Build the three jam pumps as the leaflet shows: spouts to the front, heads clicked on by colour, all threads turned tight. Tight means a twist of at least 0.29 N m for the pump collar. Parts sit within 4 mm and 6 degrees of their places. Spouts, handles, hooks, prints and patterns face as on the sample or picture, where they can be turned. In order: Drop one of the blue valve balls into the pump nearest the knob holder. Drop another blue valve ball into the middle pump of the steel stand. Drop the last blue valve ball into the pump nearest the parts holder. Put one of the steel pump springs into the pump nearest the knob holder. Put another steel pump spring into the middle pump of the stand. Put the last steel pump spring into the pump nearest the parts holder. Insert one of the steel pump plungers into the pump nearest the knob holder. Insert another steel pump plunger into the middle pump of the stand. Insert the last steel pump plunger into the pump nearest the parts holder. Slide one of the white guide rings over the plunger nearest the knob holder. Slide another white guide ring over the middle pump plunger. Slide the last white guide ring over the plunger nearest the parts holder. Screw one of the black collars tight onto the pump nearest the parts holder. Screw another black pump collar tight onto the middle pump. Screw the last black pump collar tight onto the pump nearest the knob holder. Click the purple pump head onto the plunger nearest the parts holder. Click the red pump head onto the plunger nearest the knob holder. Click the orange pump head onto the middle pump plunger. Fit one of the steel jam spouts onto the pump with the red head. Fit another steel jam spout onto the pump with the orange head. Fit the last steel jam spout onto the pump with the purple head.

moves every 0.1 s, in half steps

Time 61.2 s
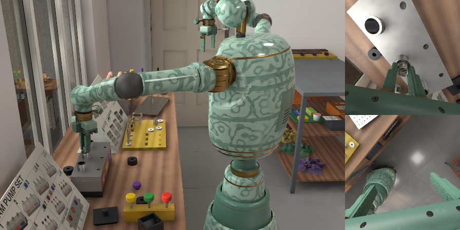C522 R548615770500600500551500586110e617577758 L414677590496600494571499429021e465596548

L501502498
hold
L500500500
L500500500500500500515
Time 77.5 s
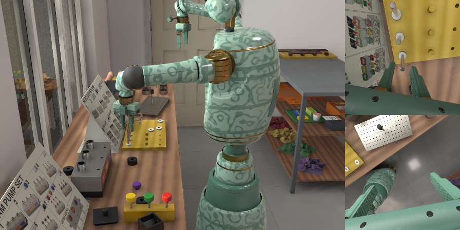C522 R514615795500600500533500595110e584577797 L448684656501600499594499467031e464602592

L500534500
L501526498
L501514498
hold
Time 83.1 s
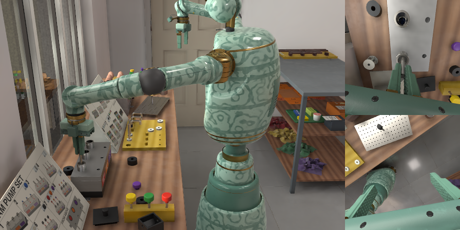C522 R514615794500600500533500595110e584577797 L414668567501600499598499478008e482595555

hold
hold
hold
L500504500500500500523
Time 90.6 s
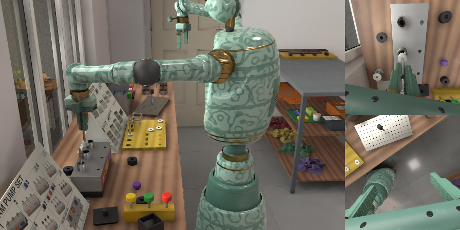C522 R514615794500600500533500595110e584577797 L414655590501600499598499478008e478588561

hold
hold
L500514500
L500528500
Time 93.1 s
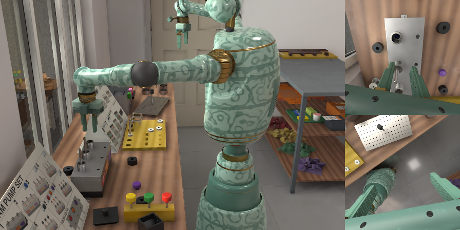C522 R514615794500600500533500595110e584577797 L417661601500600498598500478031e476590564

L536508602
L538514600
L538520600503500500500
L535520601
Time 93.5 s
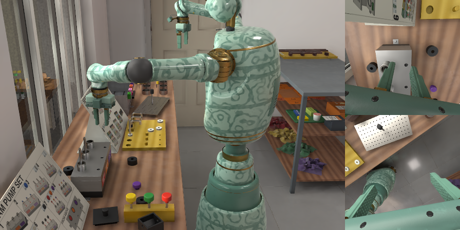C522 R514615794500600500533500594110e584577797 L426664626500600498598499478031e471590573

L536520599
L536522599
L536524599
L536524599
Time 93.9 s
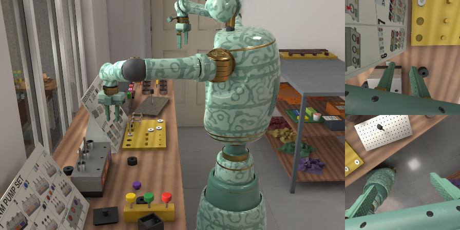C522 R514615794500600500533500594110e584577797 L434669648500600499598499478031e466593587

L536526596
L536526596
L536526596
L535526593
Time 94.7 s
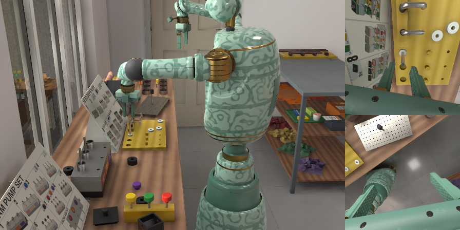C522 R514615795500600500533500595110e584577797 L447679683500600499598499478031e464601617

L502500501
hold
hold
L500510497
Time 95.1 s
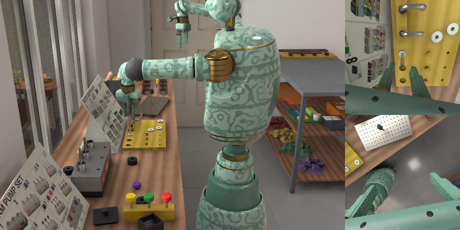C522 R514615795500600500533500595110e584577797 L447679683500600499598500478031e464601617

L500522497
L500532500
L502538501
L501534498
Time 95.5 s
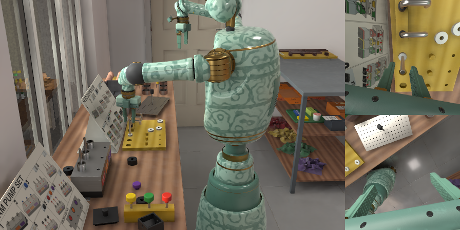C522 R514615795500600500533500594110e584577797 L447686683500600499598500478031e465605619

L501526498
L501512498
hold
L500500500
L500500500500500500469
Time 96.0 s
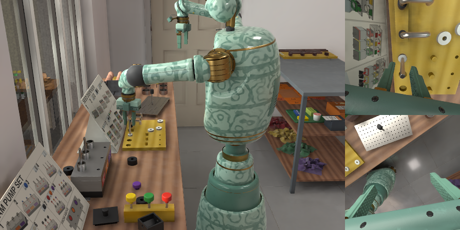C522 R514615795500600500533500595110e584577797 L447690683500600499598500478031e465608619

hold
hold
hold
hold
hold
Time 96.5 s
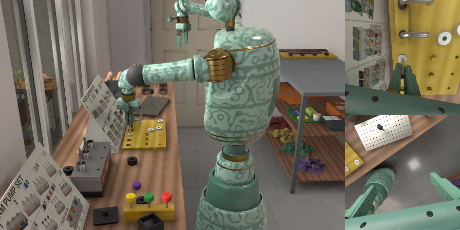C522 R514615795500600500533500595110e584577797 L447690683500600499598500478008e465608619

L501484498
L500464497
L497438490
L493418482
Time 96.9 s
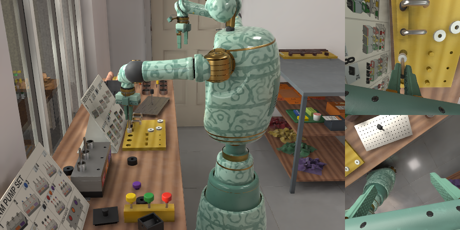C522 R514615795500600500533500595110e584577797 L446680682500600499598500478009e464603617

L486412465
L477416448
L469426435
L465436427
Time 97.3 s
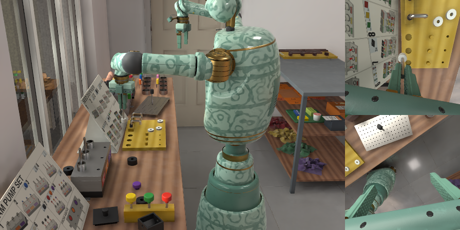C522 R514615795500600500533500595110e584577797 L440662670500600500598500478008e463591606

L462446420
L460454416
L458466412
L455474409
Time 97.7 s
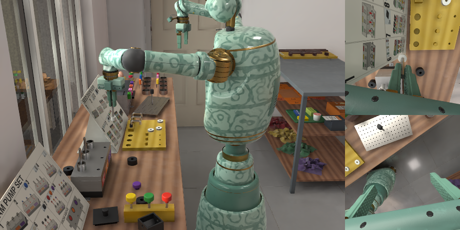C522 R514615795500600500533500594110e584577797 L433654654500600500598500478008e465585591

L455482409
L456488408
L456496408
L456502408
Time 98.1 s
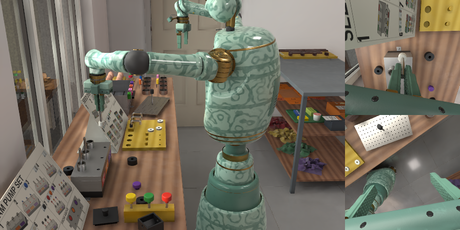C522 R514615794500600500533500595110e584577797 L421652631501600500598499478008e469584580

L457508411
L459512417
L471512439
L481508461
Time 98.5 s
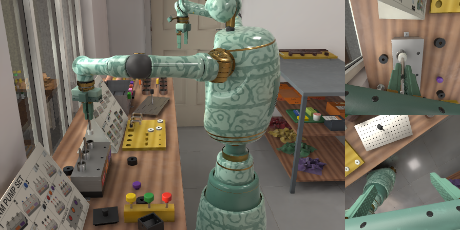C522 R514615794500600500533500595110e584577797 L414654616501600500598499478008e471586574

L492504481
hold
hold
hold
L502510501
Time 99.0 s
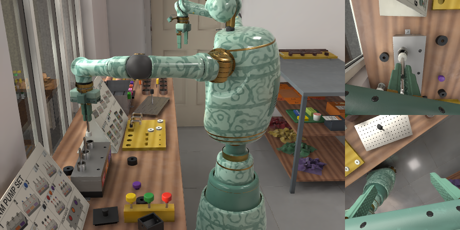C522 R514615794500600500533500595110e584577797 L413655613500600499598499478008e471587573

L502522501
L500526500497500500500
L500524500
L501524498500500500500
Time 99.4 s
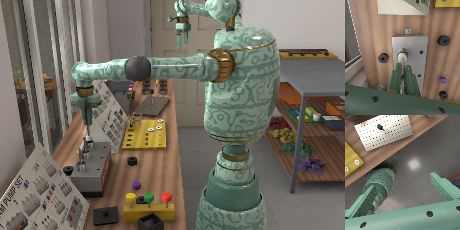C522 R514615794500600500533500595110e584577797 L413660613501600498598499478008e470589574

L501524498
L501530498
L500536500
L500538500
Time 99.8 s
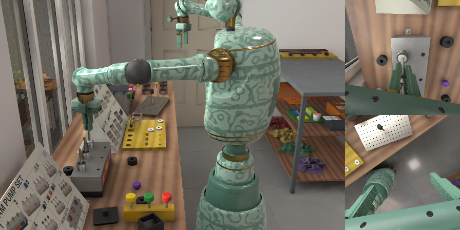C522 R514615794500600500533500595110e584577797 L413666613500600498598499478008e470592575

L500532500
L501518498
hold
hold
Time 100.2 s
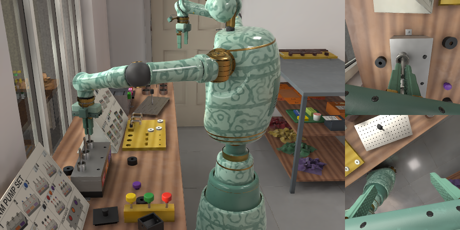C522 R514615794500600500533500595110e584577797 L413670613500600498598499478008e470594575

L500504500500500500536
hold
hold
hold
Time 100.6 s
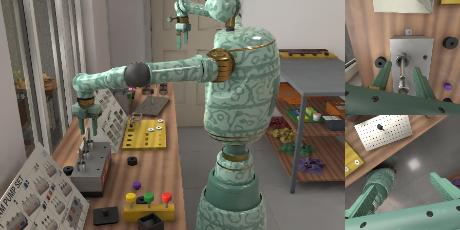C522 R514615794500600500533500595110e584577797 L413671613501600498598499478044e470594575

L501488498
L501476498
L503462502
L507452508500502500500
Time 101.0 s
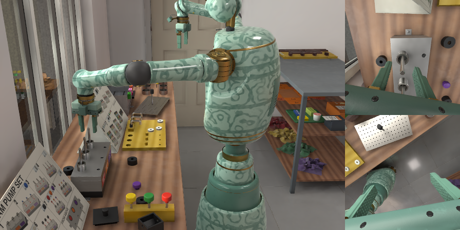C522 R514615794500600500533500595110e584577797 L413666613500600498598499478044e470592574

L516452522500504500500
L531460543500506500500
L545472561500508500500
L552486574500508500500
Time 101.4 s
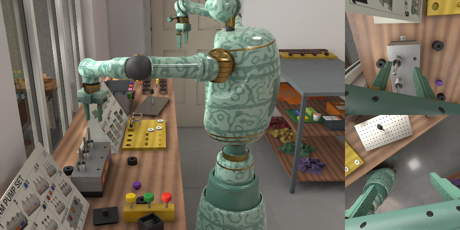C522 R514615794500600500533500594110e584577797 L418658620500600498597500475044e471587574

L558498580501508498500
L559506581501508498500
L560512584501508498500
L558516583501508498500
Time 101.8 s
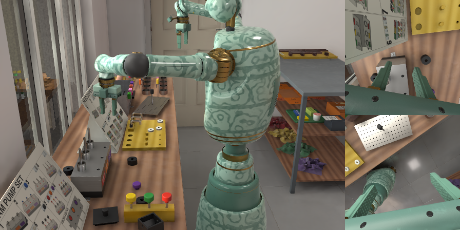C522 R514615794500600500533500595110e584577797 L432658640500600499595499468044e468587581

L559520581501510498500
L558522580500510500500
L558526580500508500500
L556530579503508500500
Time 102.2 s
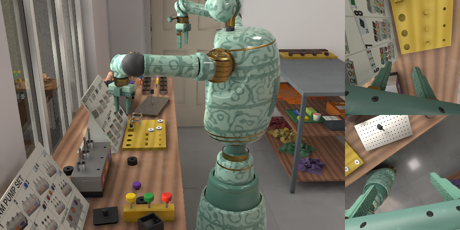C522 R514615794500600500533500595110e584577797 L443662656500600498593499462044e465590593

L556534579503508500500
L556536576500508500500
L554538575500508500500
L554542575503508500500
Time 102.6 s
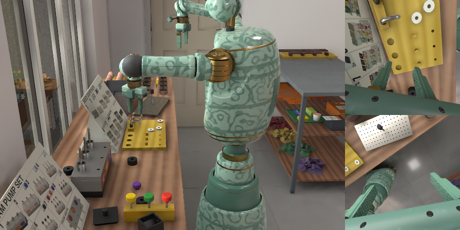C522 R514615794500600500533500595110e584577797 L456670674500600498590499456044e463595608

L551548573503510500500
L549554569502510501500
L545560563500508500500
L538566553501508498500
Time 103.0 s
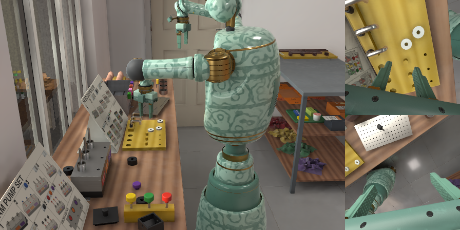C522 R514615795500600500533500595110e584577797 L468684691500600499586499450044e465604624

L527562537503506500500
L514548518502504501500
L505528504
L500512500502502501500
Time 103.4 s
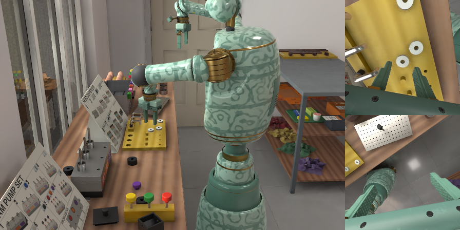C522 R514615795500600500533500595110e584577797 L472694697501600499585499447044e468611630

L500502500
hold
hold
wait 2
L500498497
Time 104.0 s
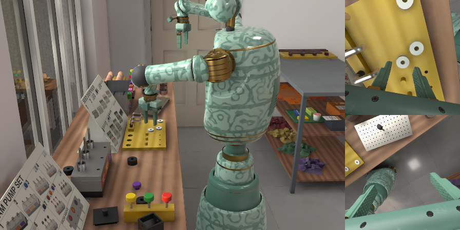C522 R514615795500600500533500594110e584577797 L472695697500600500584500446044e468611630

hold
hold
hold
L500508500
L501518498
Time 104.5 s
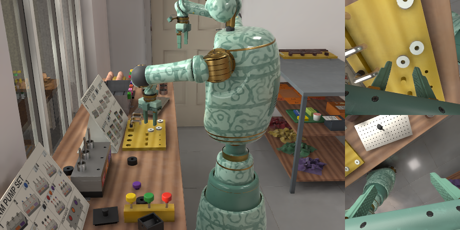C522 R514615795500600500533500594110e584577797 L472695697500600500584500446044e468612630

L501528498
L500536500
L502532501
L502522501500500500500
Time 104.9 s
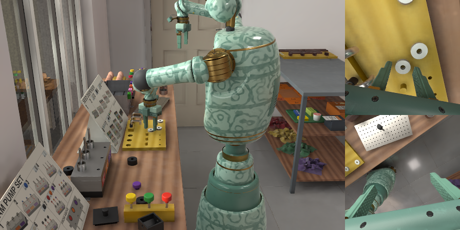C522 R514615795500600500533500595110e584577797 L472702696500600500584500446044e470616631

hold
hold
L501498498500500500460
L501500498500500500460
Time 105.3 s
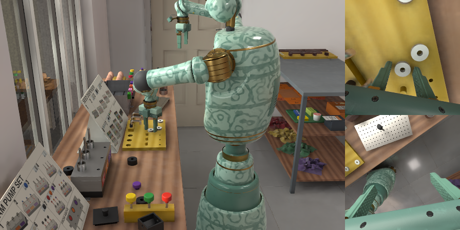C522 R514615795500600500533500595110e584577797 L472704697500600500584499446033e470617632

L500500500500500500467
hold
hold
hold
L500486497
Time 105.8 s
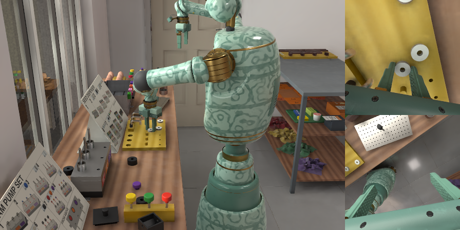C522 R514615795500600500533500595110e584577797 L472703696500600499584499446030e470617632

L497472490500498500500
L487460470500496500500
L479452447500494500500
L469450427500494500500
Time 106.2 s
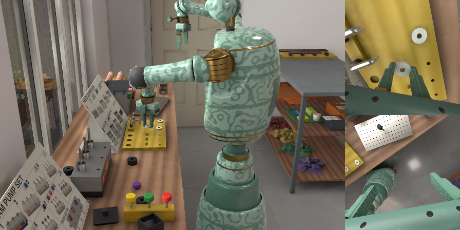C522 R514615795500600500533500595110e584577797 L468694688500600500586500449030e466611624

L464452418498494499500
L462456414498492499500
L463460413498492499500
L462462410498492499500
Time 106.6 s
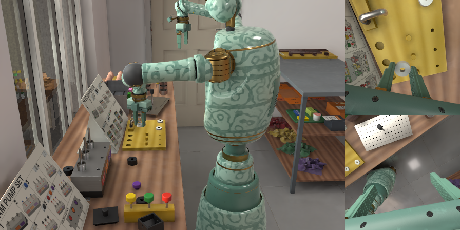C522 R514615795500600500533500594110e584577797 L460685669500600500589500454030e463603605

L461462409498492499500
L460464410500494500500
L461466411500494500500
L462466410498492499500
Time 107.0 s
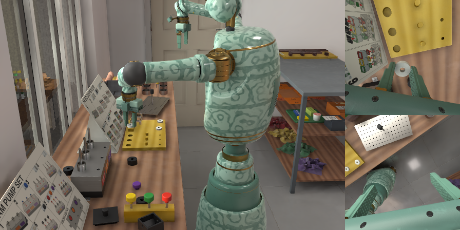C522 R514615794500600500533500595110e584577797 L451677649501600500591500459030e466596586

L461466409497492500500
L460468410497492500500
L460468410500492500500
L461468409500492500500
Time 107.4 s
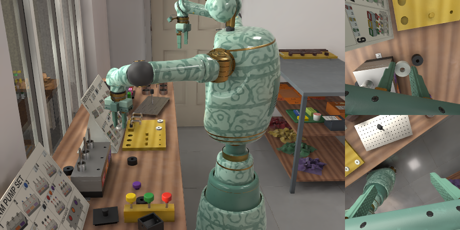C522 R514615795500600500533500595110e584577797 L442669629501600500594499465030e472592570

L461470409497492500500
L460470410497492500500
L461470411500494500500
L462470410500494500500
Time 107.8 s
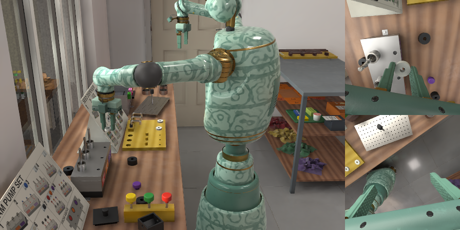C522 R514615795500600500533500595110e584577797 L434664612501600500595499469030e479590559

L461470409499492502500
L461470409497492500500
L461470409498492499500
L460472410500492500500
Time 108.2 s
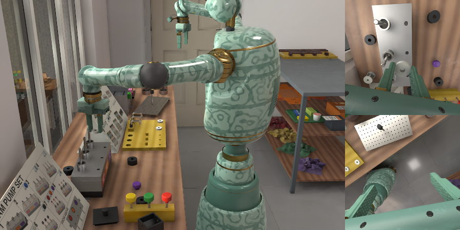C522 R514615794500600500533500595110e584577797 L424656589501600500597499476030e485589553

L460472410499492502500
L460472413497492500500
L464474418497494500500
L473482440499496502500
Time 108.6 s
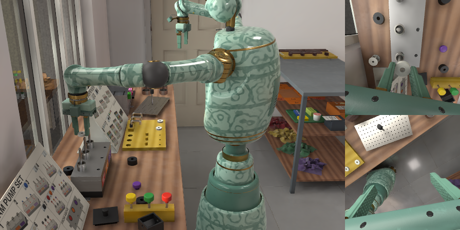C522 R514615794500600500533500595110e584577797 L416651570501600500598499481030e485588553

L481488461
L492494481
L499498494498498499500
hold
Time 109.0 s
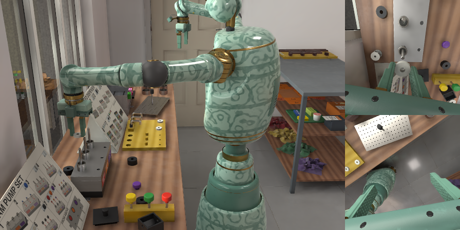C522 R514615794500600500533500595110e584577797 L414650567501600499598499482030e484587554

L502500501500500500500
hold
L500502500
L500514500
L502530501
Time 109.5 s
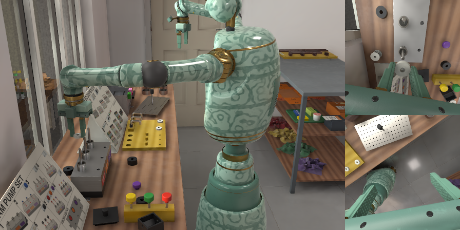C522 R514615794500600500533500595110e584577797 L414651567501600499598499482030e484588554

L502546501
L500556500
L500546500
L502532501
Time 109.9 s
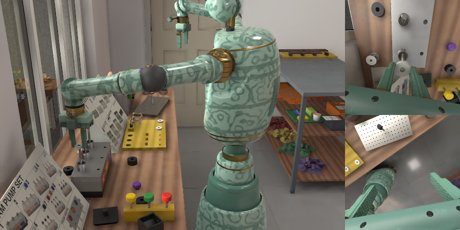C522 R514615794500600500533500595110e584577797 L414662567501600499598499482030e483592555

L502530501
L500536500
L501548498
L501554498e492518507
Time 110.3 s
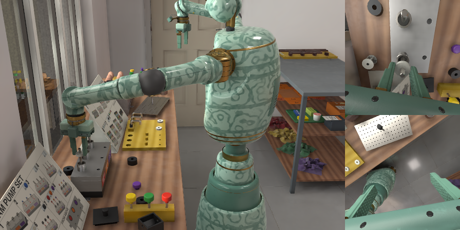C522 R514615794500600500533500595110e584577797 L414671567501600499598499482030e482595556

L500544500e494510508
L500526500
L502512501
hold
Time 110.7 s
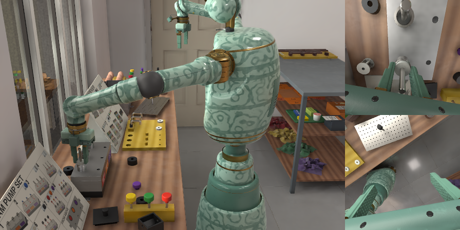C522 R514615794500600500533500595110e584577797 L414678567501600499598499482030e481597557

hold
hold
L501500498500500500514
hold
hold
